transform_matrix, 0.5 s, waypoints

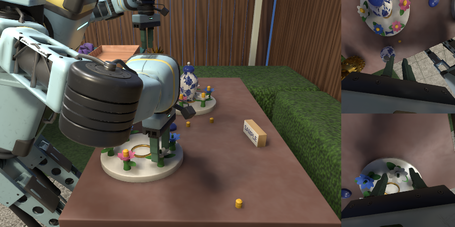R 367 -223 67, 0 0 -100, -46 -89 0, 58. L 359 299 255, -1 0 -100, -75 -66 1, 22. Base. Camera 322 -869 461, 10 91 -40, 99 -11 -1
right matrix: 0.889 -0.458 -0.004 0.367 -0.458 -0.889 0.000 -0.223 -0.003 0.002 -1.000 0.067; gripper: 0.058
left matrix: 0.664 -0.748 -0.005 0.359 -0.748 -0.664 -0.002 0.299 -0.002 0.005 -1.000 0.255; gripper: 0.022
base: 0.000 0.000 0.000

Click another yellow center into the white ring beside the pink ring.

right matrix: 0.889 -0.458 -0.004 0.386 -0.458 -0.889 -0.001 -0.239 -0.003 0.002 -1.000 0.099
left matrix: 0.664 -0.748 -0.005 0.359 -0.748 -0.664 -0.002 0.298 -0.002 0.005 -1.000 0.255
